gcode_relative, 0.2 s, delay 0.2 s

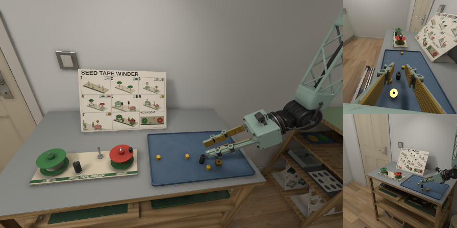R 620 -436 100, 82 -12 -56, -14 -99 0, 42. Base. Camera 908 -19 560, -20 -80 -56, -98 17 10

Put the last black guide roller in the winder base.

G91 G1 X8.5 Y-1.5 Z-18.0 A0.3 B0.3 C0.0 S41.6
